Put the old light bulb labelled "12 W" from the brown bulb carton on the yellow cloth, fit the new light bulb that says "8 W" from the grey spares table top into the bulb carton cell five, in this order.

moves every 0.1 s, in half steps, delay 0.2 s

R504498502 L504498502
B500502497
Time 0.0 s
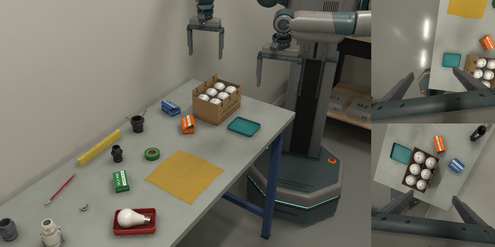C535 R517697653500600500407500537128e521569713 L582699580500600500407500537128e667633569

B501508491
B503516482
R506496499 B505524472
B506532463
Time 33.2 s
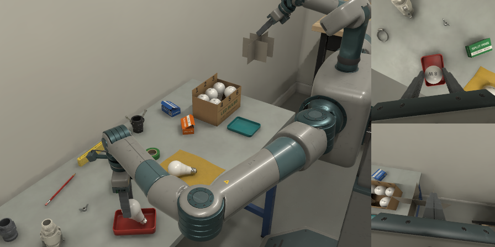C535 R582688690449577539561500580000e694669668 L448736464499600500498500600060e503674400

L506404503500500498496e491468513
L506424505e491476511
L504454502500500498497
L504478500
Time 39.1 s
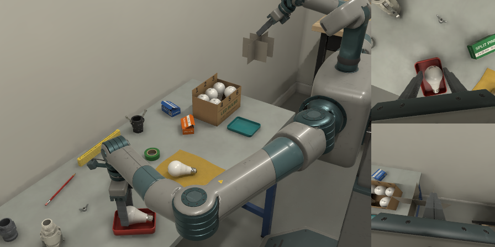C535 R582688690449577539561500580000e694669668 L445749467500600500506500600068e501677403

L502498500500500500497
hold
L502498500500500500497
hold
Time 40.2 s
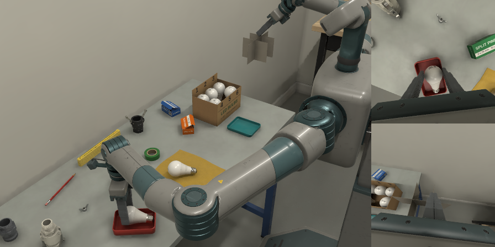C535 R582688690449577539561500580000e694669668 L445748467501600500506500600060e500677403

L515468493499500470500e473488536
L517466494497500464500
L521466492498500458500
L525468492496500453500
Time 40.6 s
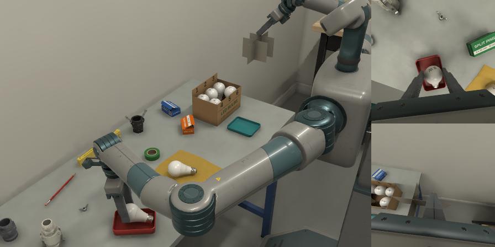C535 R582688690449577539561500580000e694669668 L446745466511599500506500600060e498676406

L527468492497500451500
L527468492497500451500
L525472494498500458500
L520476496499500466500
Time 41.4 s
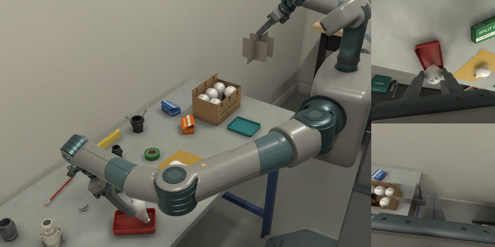C535 R581688690449577539561500580000e694669668 L452736465553585498505499600060e489676421

hold
hold
L502480498500500500497e495482506
L502458498e496462502
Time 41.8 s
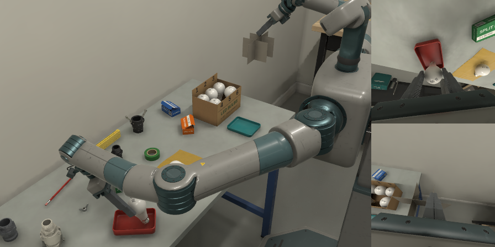C535 R582688690449577539561500580000e694669668 L453736465554584497505500600060e489676422

L502430498e500438504
L504410500e499418506
L507398509e501408510
L512396519e503406514
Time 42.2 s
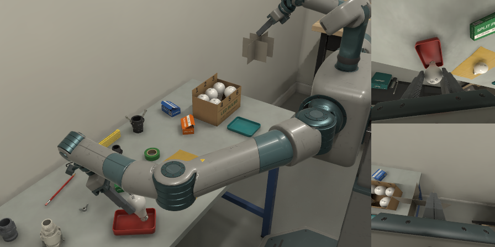C535 R582688690449577539561500580000e694669668 L453730465554584497506500600059e489669422

L524406544500500502500e502414518
L538422570500498504500e502430518
L551444597499498506500e500450520
L560464612499496506500e496464526
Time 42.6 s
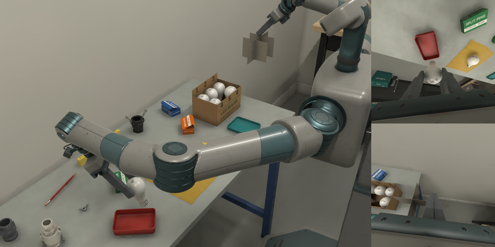C535 R582688690449577539561500579000e694669668 L454716467554584497506500600059e489658423

L565478623499496506500e491474533
L566486627501496506500e486480541
L568490629501496506500e483482549
L568492629501496506500e483484553
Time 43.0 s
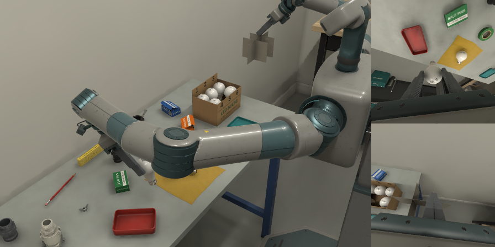C535 R582688690449577539561500580000e694669668 L462709484551586497504501600059e489650426

L568492629501496506500e482480561
L568492629501496506500e481478569
L568492629501496506500e483476575
L568492629501496506500e484476581
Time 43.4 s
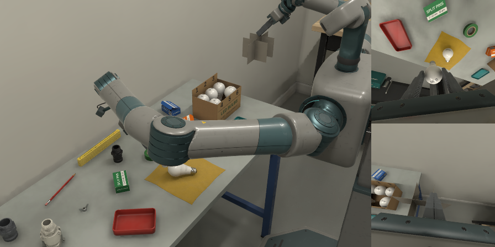C535 R582688690449577539561500580000e694669668 L474708506547588498502501600059e486646436

L568492629501496506500
L568492629501496506500
L566492629501496506500
L566492629503496506500
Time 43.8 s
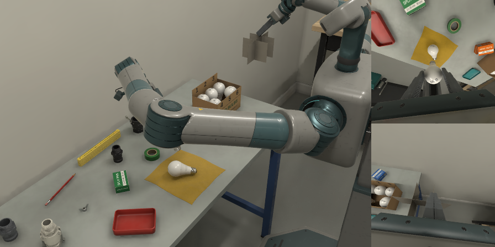C535 R582688690449577539561500580000e694669668 L483707524544590498500502600059e484643446

L566492627503496506500
L568494627503496506500
L568494627501496506500e505480615
L566494627501496506500e511478620
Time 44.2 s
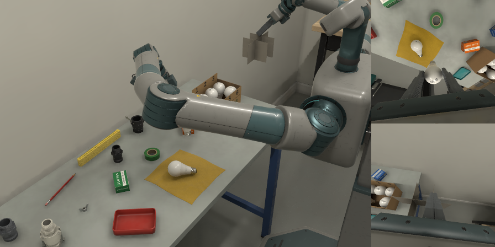C535 R582688690449577539561500579000e694669668 L493706545541591499498501600059e483640461

L566492627501496506500e517478622
L566492627501496506500e523480623
L567492625501496506500
L566490627501496506500
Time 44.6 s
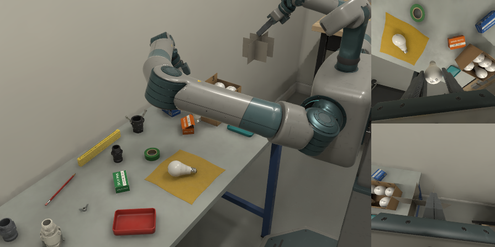C535 R582688690449577539561500579000e694669668 L503705565538593500497501600059e484637480

L567492625501496506500
L566492627501496506500e548490627
L567492625501496508500
L566492627501496508500
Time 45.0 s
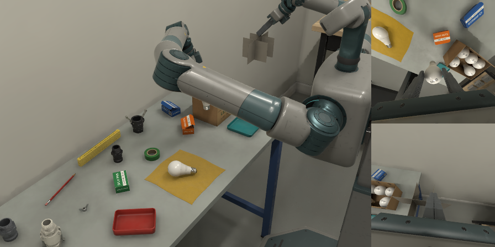C535 R582688690449577539561500579000e694669668 L515704588534594501494501600059e491634504

L567492625501496508500
L567494625503496508500
L563500616503496506500e575510618
L556508604503496506500e572514605
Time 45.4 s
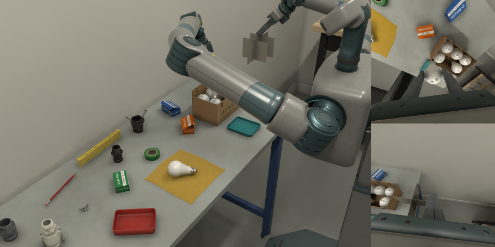C535 R582688690449577539561500579000e694669668 L524703605531595501493501600059e498633519

L539520572e553516575
L522526538e528520545
L507522513
hold
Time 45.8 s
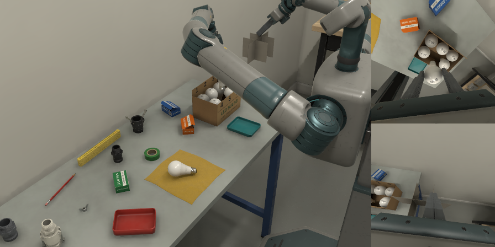C535 R582688690449577539561500579000e694668668 L533704623528596502491501600059e509634536

hold
L502498498
hold
hold
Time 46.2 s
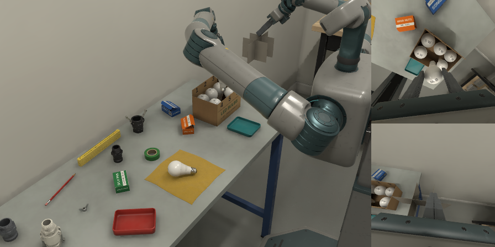C535 R582688690449577539561500580000e694668668 L534707624527596503490500600059e510636537

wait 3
L501496494
hold
hold
L500498496
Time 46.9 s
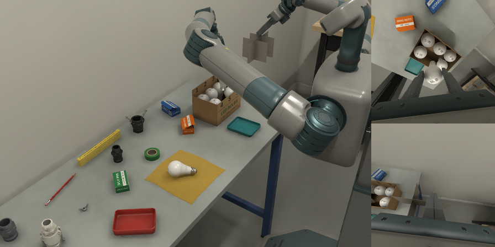C535 R582688690449577539561500580000e694669668 L534707625527596503490500600059e510636537

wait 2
L500512496
L500526496500500498500
L500546496
L500560498500500496500
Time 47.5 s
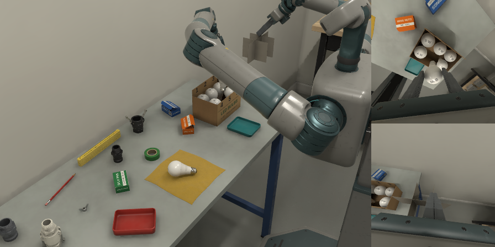C535 R582688690449577539561500580000e694669668 L534707624527596503490500600059e510636537

L500570498
L500572498
L502570496
L502566496
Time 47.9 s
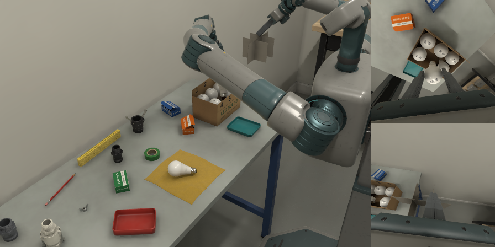C535 R582688690449577539561500580000e694669668 L534716625529596503490500600059e508641538

L500556496
L500544496
L500534496
L500530496e503516510
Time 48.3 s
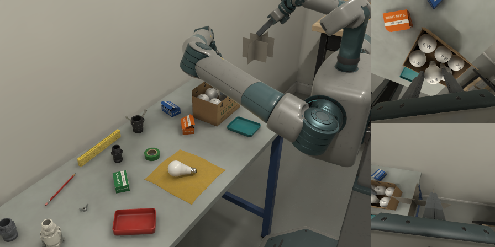C535 R582688690449577539561500580000e694669668 L534726624529596503490500600059e506648538

L500528496
L502528498
L502524498
L502520498
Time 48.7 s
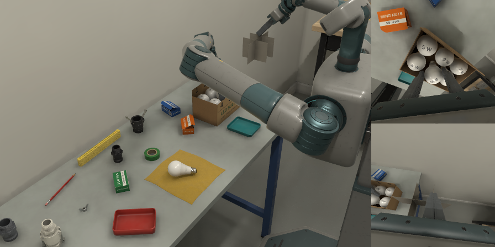C535 R582688690449577539561500580000e694669668 L534732624529596503490500600059e506650539

L500514496
L500510496
hold
hold
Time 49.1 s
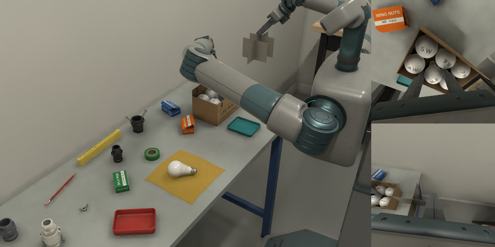C535 R582688690449577539561500580000e694669668 L534736625529596503490500600059e506652539

hold
hold
hold
hold
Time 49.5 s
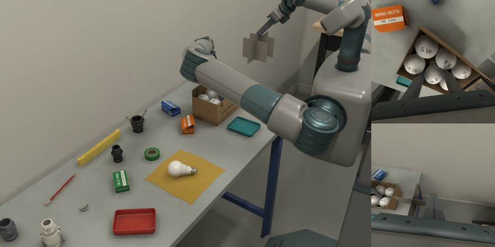C535 R582688690449577539561500580000e694668668 L534736624529596503490500600059e506653539

L500500496500500500503
hold
hold
hold
hold
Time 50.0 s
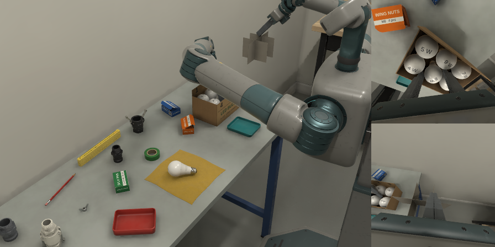C535 R582688690449577539561500580000e694668668 L534737624529596503490500599062e506653539

hold
hold
L500492498
L500484498
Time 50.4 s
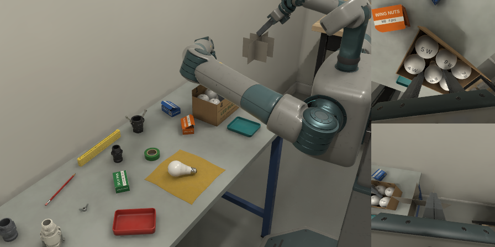C535 R582688690449577539561500580000e694668668 L534737624529596502490501599062e506653539

L500474498
L500462498
L502442496
L502422496
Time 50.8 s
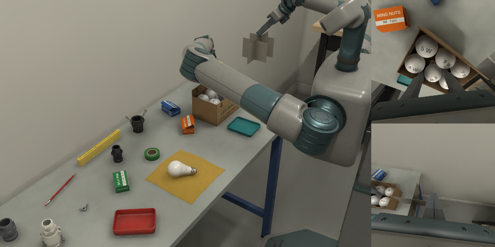C535 R582688690449577539561500580000e694669668 L534734624529596503490500600062e506651539

L499400490
L496388478500500502500e506436480
L487398447499500506500e490426455
R499496494 L476418413499502510500e477422429
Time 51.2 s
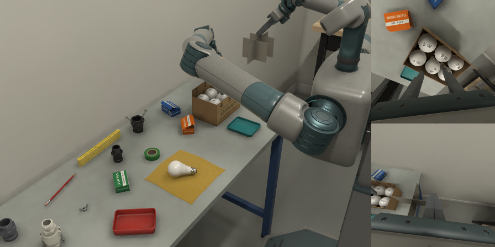C535 R582688690449577539561500580000e694669668 L534723624529596503490500599062e507646538

R486498479 L469444387499502514500
R468500461 L464462372498500516500
R446502437502500498500 L462472366498500516500
R430506417 L463476364497500516500
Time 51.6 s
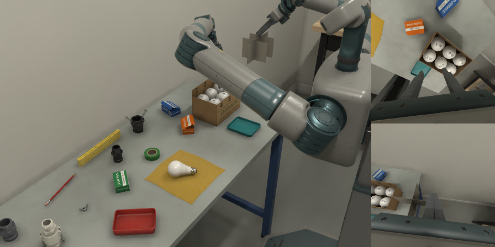C535 R581688689449577539561500580000e694668668 L530710612523597503491500600062e503634528

R419506404502500498500 L463478364497500516500e474448391
R413508397502500498500e404348497 L463478364497500516500e480450390
R411508395 L463478364497500516500e485452386
R409510395502498500500 L463478364497500516500e487460384
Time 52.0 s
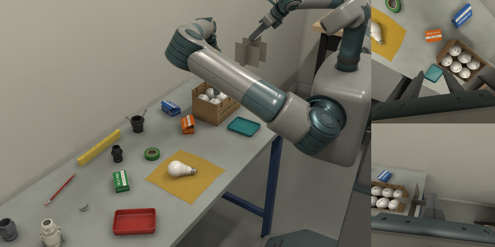C535 R568689676450577541561498579000e684643669 L523706588513599502490499600062e497622505

R410508393502498500500 L463478364497500516500e491464383
R410510393 L462478366497500516500e495470385
R410508393502498498500 L469480385497500514500e499476400
R409508395 L475484407497502510500e500484420
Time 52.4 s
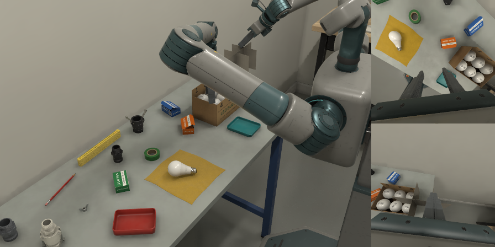C535 R556691662451576542561496579000e668627667 L517703570506600501490499600062e495617491

R411510397 L486490440
R415514404502500500500e345456461 L493494467498500504500
R431520423e371492480
R449524445e402512493
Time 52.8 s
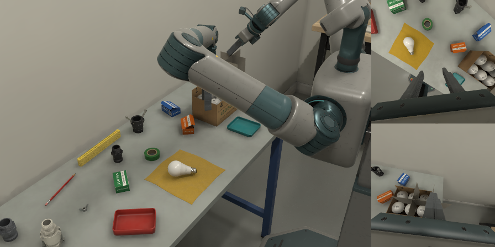C535 R541692646452576543561495579000e644612661 L513701557501600500491500600062e495614476

R467524467 L502498498
R478520480
hold
hold
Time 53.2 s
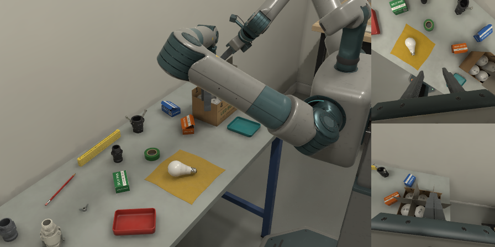C535 R532696638452576543561494579000e625611658 L513701556500600500490500600062e495613475

R498500496500498500500
hold
hold
hold
hold
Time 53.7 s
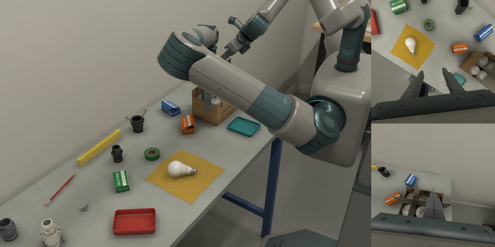C535 R531697637451576543561494579000e623611658 L513701556500600500490500600062e495613475

hold
R502498498
R502500498 L502500498
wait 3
R500502500
R496508502
R494514503500502500500
